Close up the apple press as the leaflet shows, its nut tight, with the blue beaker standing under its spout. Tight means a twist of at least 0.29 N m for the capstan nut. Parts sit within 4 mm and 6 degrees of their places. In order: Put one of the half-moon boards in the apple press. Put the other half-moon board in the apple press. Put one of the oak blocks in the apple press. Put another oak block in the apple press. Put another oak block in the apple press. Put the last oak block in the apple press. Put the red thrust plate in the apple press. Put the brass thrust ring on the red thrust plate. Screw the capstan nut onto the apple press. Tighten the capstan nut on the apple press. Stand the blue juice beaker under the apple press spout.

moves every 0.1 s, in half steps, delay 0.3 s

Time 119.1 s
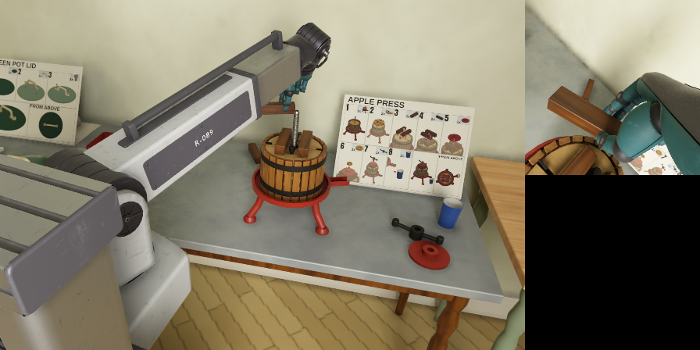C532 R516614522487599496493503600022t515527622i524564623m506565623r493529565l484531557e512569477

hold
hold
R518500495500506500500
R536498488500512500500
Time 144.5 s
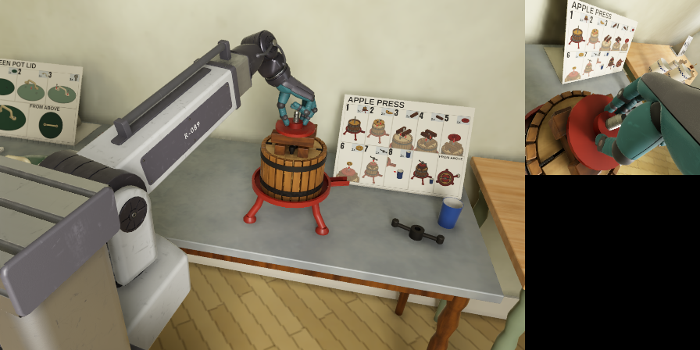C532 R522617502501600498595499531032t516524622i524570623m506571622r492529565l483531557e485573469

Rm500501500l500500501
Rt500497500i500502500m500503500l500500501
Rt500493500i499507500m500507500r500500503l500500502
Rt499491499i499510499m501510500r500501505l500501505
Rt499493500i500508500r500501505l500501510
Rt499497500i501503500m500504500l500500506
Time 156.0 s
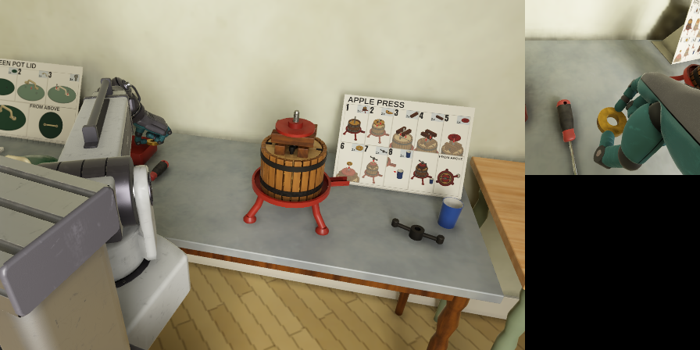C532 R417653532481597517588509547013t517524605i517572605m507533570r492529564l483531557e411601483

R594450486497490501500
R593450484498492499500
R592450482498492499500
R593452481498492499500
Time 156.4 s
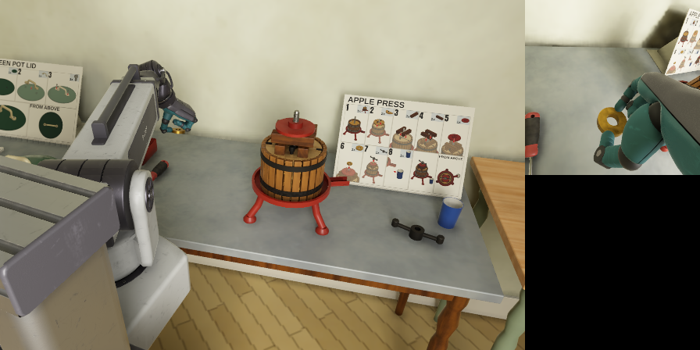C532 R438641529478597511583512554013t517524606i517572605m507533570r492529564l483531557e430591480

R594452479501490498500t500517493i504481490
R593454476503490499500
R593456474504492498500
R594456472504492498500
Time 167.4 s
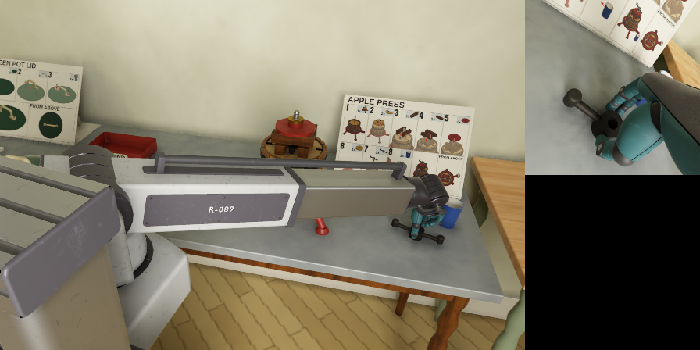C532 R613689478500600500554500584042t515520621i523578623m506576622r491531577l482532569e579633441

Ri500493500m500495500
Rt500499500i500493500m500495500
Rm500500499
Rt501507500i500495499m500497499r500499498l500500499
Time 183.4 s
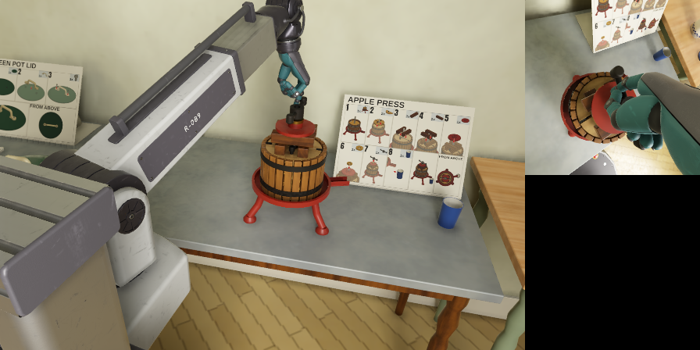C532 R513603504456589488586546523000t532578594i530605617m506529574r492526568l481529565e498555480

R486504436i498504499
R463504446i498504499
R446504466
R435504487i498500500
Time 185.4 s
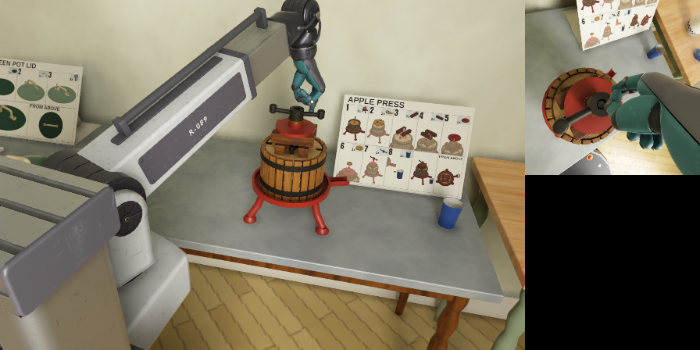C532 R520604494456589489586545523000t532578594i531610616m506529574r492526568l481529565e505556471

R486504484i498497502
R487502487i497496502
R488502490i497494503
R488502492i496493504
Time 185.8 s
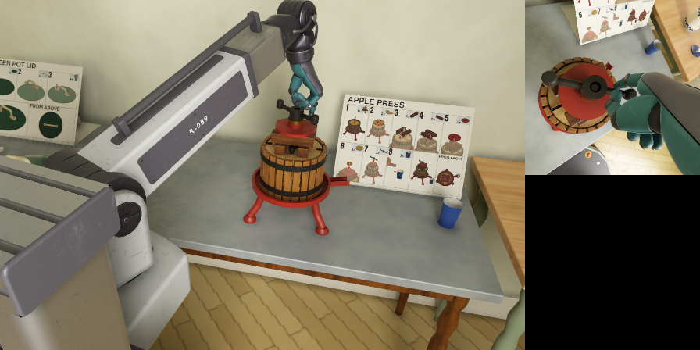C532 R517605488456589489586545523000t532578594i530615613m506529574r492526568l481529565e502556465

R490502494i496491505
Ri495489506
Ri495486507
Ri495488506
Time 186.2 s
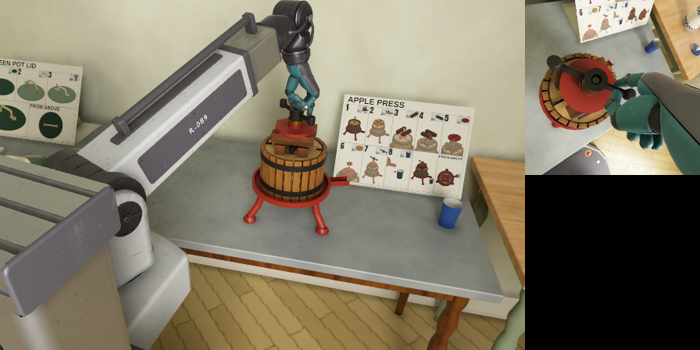C532 R515604486457589489586545523000t532578594i531619611m506529574r492526568l481529565e500556463

R497504498i495486506
Ri494485506
R502502504
R515502514i494482507
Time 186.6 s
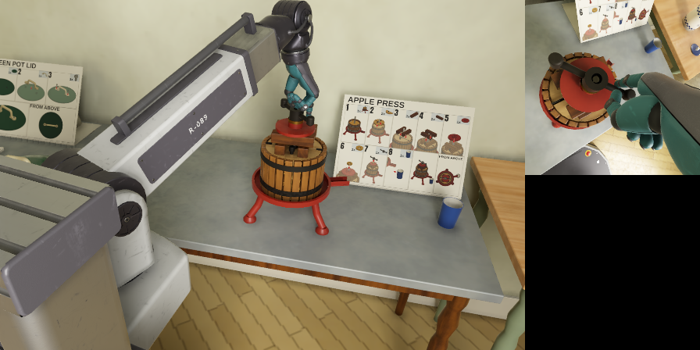C532 R515604486457589489586545523000t532578594i531618612m506529574r492526568l481529565e500556462

R520488517
R515464514i498487505
R520454510500498500500i499490503
R538460508501494498500i503504499
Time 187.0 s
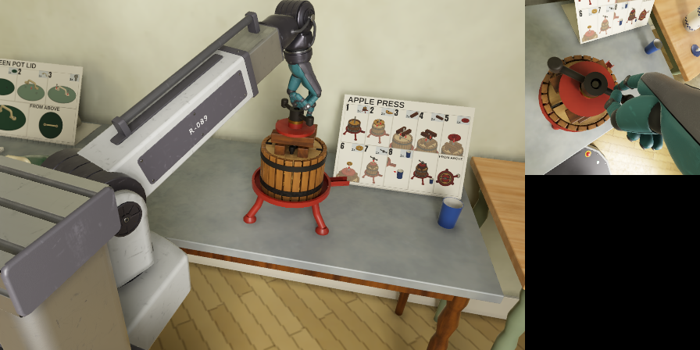C532 R517604488456589489586545523000t532578594i526609616m506529574r492526568l481529565e501556464

R561482505503490495500i504510497
R585510504506486494500i504511497
R600532507506484494500i502507498
R602544508507484493500
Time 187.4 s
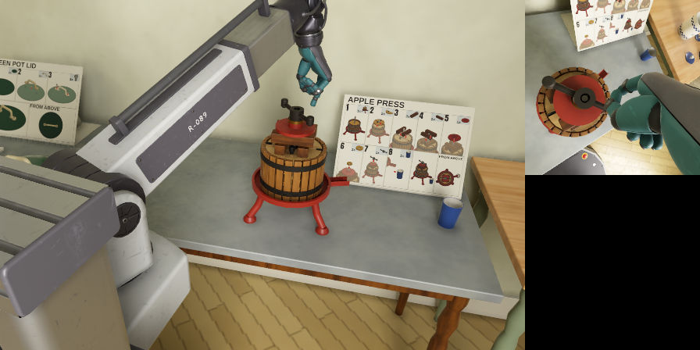C532 R524595490458590488586544526000t532578594i526601619m506529574r492526568l481529565e507549467

R594550508508484491500i500501499
R584556506509486489500i500502499
R565552506508488491500
R541542507505492492500i500499500
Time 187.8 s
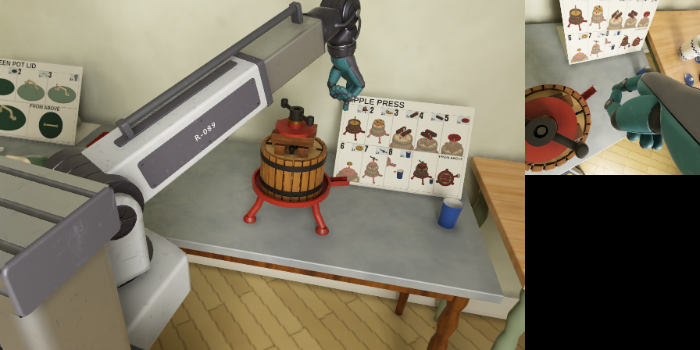C532 R545602491463592487584539538000t532578594i529611616m506529574r492526568l481529565e523552467

R521528504i500499500
R506514502502500497500
R502506501i500499500
Ri500499500
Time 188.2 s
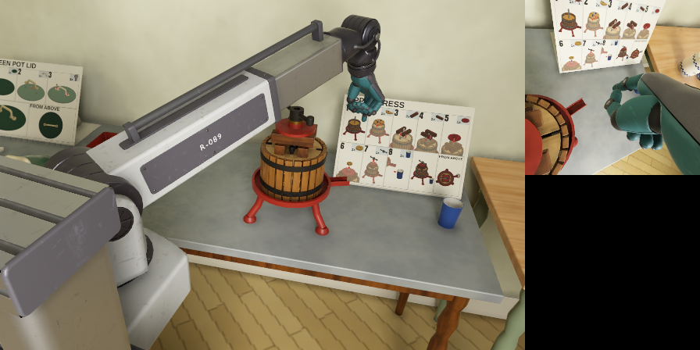C532 R557611493469594489582533546000t532578594i529611616m506529574r492526568l481529565e534561466

R500502500
B501496500
B503485500
B505470500
B507458500
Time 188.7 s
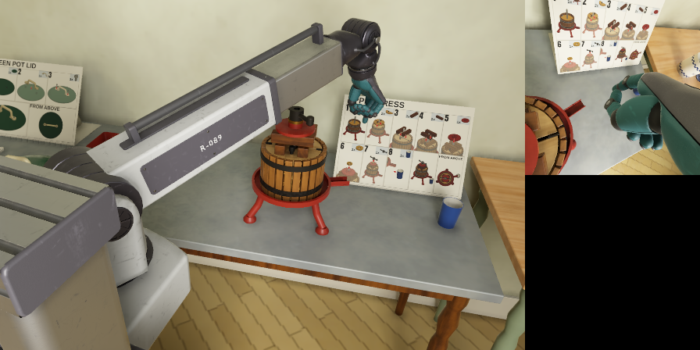C532 R558612493470595489583532546000t532578594i529610616m506529574r492526568l481529565e534563465

B508450501
B508447501
B508449500
B507457500
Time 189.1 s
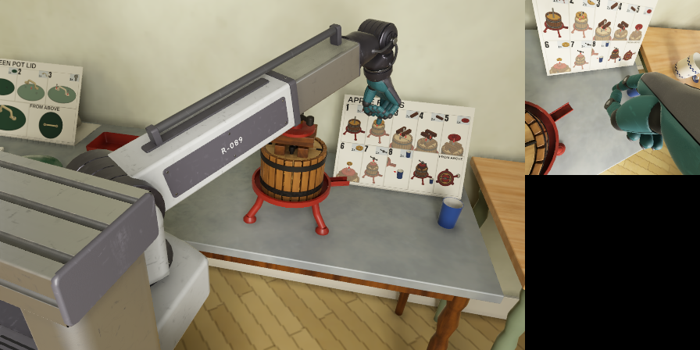C532 R570612491470595489583532546000t532578594i529610615m506529574r492526568l481529565e546563463

B505469500
B503484500
hold
hold
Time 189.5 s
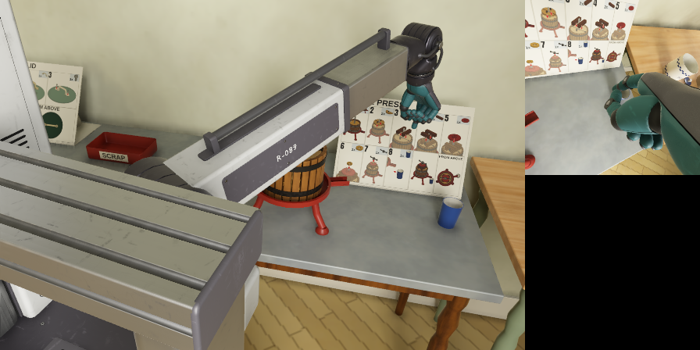C532 R593612486469595489583532547000t532578594i529610615m506529574r492526568l481529565e570563458

hold
hold
hold
hold
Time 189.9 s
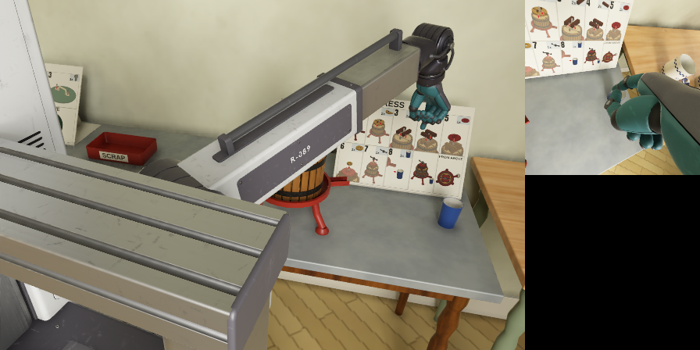C532 R595612485470595489583532547000t532578594i529610615m506529574r492526568l481529565e571563458

Rt500496504m500501502
Rt498478518i498498501m500506515r500501501
Rt492448529i496496503m500531542r500501502l501500501
Rt488430524i495495503m500561546r500503506l502501502
Rt487435511i497495502m501566531l501502504
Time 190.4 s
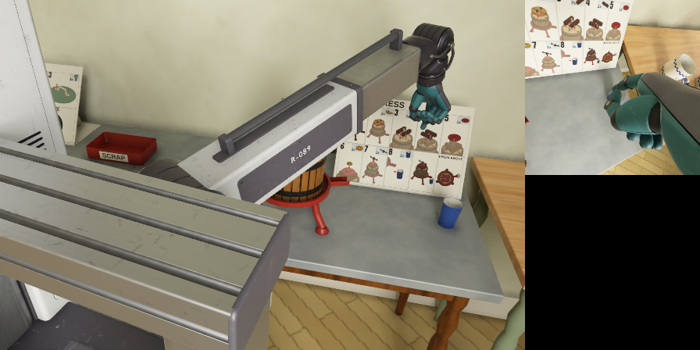C532 R595612485470595489583532546000t532576597i529610615m506529575r492526568l481529565e571563458

Rt489456499m501542509
Rt493478497m501523499r499501502
Rr499501502l501501502
hold
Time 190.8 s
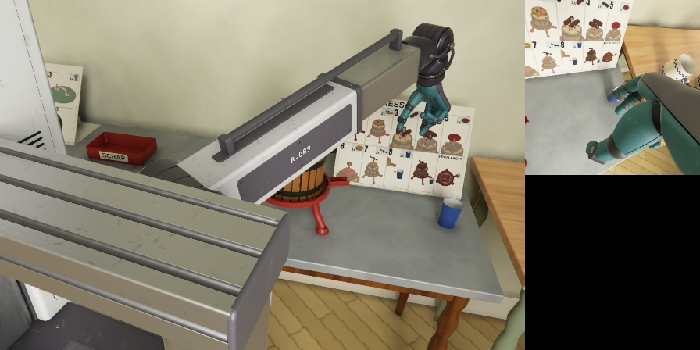C532 R595612485470595489583532546078t520504625i524604619m506591624r492529574l481530568e571563458

Rm500502500r500501502l501501501
Rr500501502l501501501
hold
Rr500501501
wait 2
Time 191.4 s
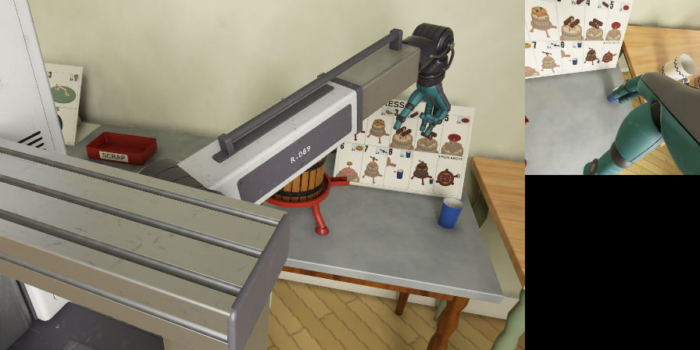C532 R595612485470595489583532546093t515490622i524603619m506605623r491531577l481532570e571563458

R513516501501498498500t500503500i500488504m500496500
R528534504503494495500t500507500m500493500
R544550509506492494500t500510500m500490500
R555560511510490492500t500511500i500499500m500494500
R563568509511488490500t500505500i500499500m500494500
R564572507509488489500t500504500m500495500
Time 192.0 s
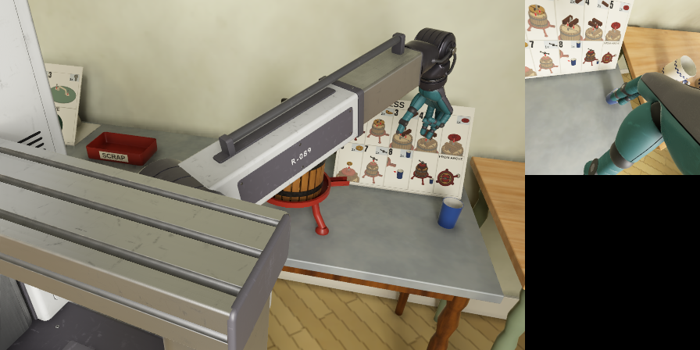C532 R599617486472595490582529550087t515495622i524593622m506600623r492531578l482532571e575568457

R565572510511488490500t500507500i499495501m500495500r500500499l501500499
R565572510512488489500t499500500i500499500m500499500r499500500l501501500
R566572509512488489500t500501500i500499500m500498500
R566572509513488491500t500498500i500502500m500501500
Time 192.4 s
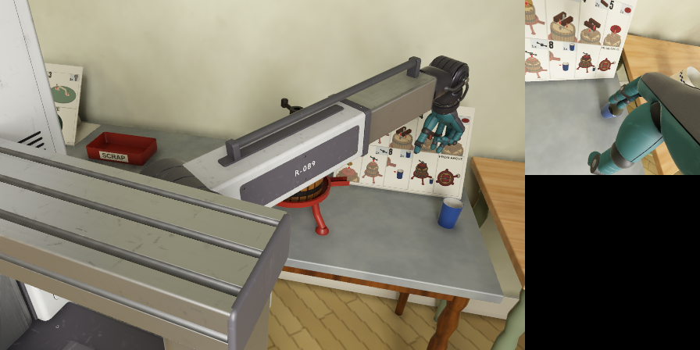C532 R611629488478597494579522557075t515502622i524591622m506593623r492531578l482532571e583578456

R566574509513488491500
R566574509513488491500m500501500r500500499
R560568510513488491500
R552562507510490492500
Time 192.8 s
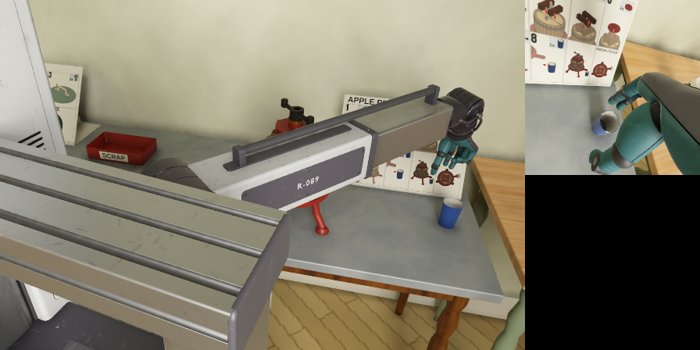C532 R626645491484599500574512566071t515504622i524590623m506591623r491532579l482532570e595593454

R537550505506494494500
R519536503505498496500
R506520502
hold
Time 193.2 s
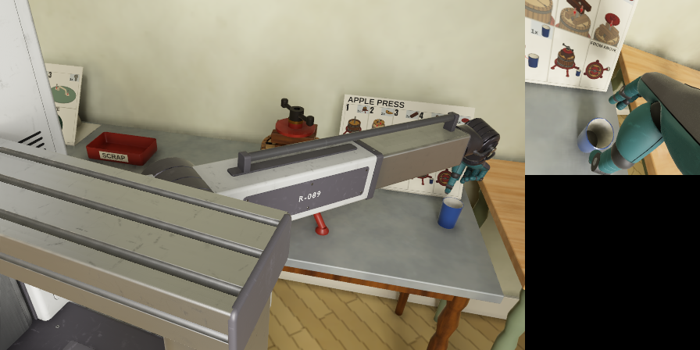C532 R639660493489599507568503573072t515504622i524591623m506591623r491532578l482533570e608608453

hold
hold
hold
R500518500
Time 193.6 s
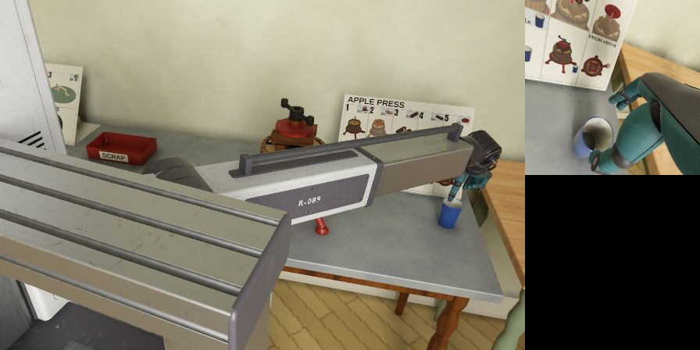C532 R642664493490599509567500574072t515504622i524591623m506591623r491532578l482533570e610613452

R501536498
R501546498
R500546500
R500540500
R500530500
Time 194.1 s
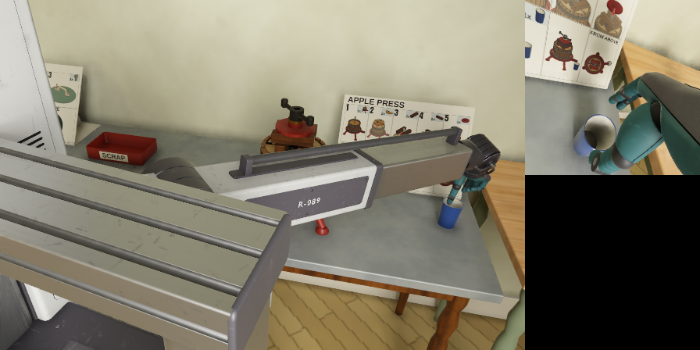C532 R642668493490599509567500574072t515504622i524591623m506591623r491532578l482533570e610616452

R500518500
hold
hold
hold
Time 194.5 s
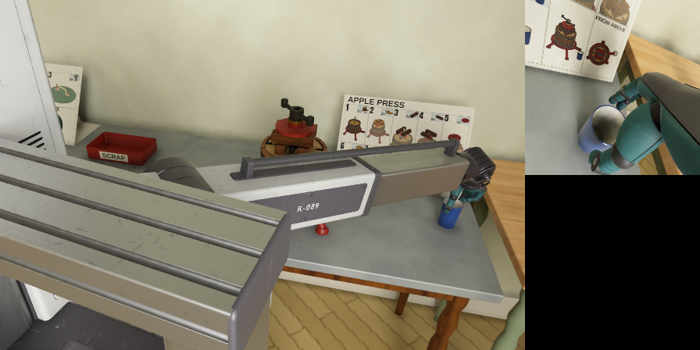C532 R642676493490599509567500574072t515504622i524591623m506591623r491532578l482533570e610623452

hold
Rt500504500i500496500m500496500
Rt500505500i500495500m500495500
Rt500505500i500494500m500495500
Ri500493500m500495500
Rt500502500i500492500m500495500
Rt500502500i500493500m500495500
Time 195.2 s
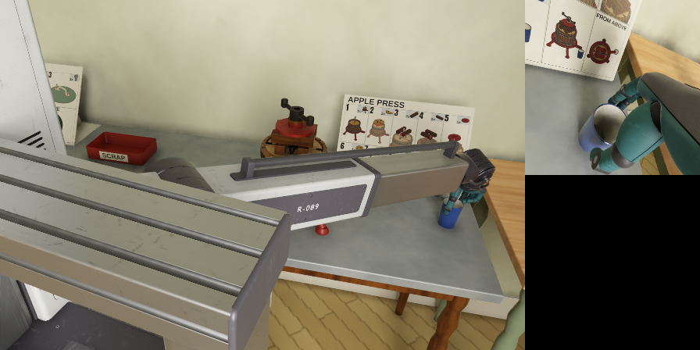C532 R642677493490599509567500574065t515507622i524587623m506588623r491532578l482533570e610624452

Rt500503500i500494500m500495500
Rt500503500i500495500m500495500
Rt500499500i500501500m500495500
Ri500501500m500495500
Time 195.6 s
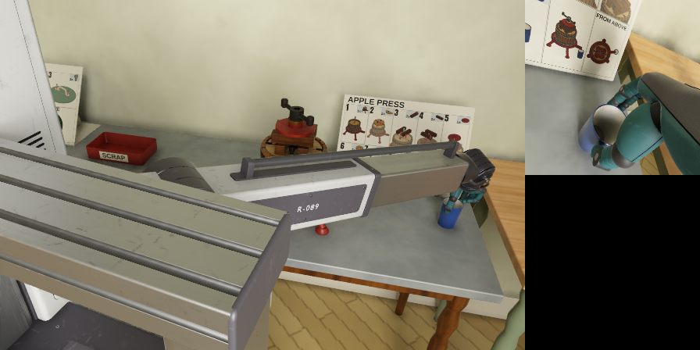C532 R642677493490599509567500574055t515510622i524579623m506582623r491532578l482533570e610624452

Rt500501500i500500501m501500500
Rt500509499i500496500m500498499r500499498l501500500
Rt500515498i499493500m500496499r501499496l501499497
Rt501518497i499491499m499492498l502499496
R499494502t501516497r500499496l502499496
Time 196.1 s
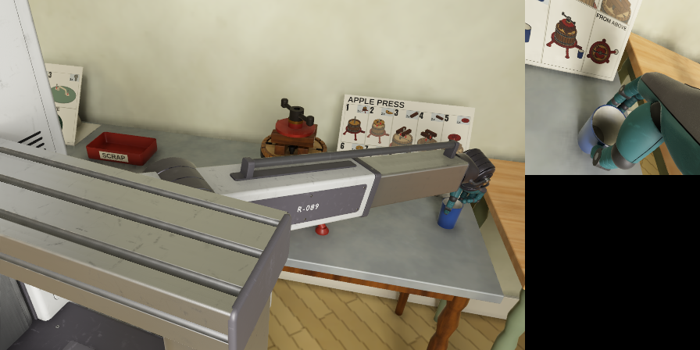C532 R642677493490599509567500574053t515509622i524579623m506577623r491532578l482533570e610624452

R499476502t501516497i499489499m500490498r500499496l502499496
R493456503500496500500r500499496l501499496
R482440505500492500500r500499496l501499496
R462434511500484500500i499490499r500499496l501499496
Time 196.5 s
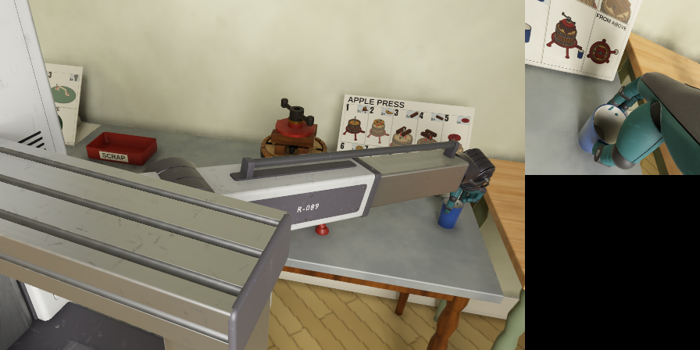C532 R642676493490599509567500574050t515513622i524578623m506578623r492531575l483531566e610623452

R438440520499472502500r500499496l501500497
R422450526499466502500r500499496
R413462528502464501500r500499496l500501498
R408474529502462501500
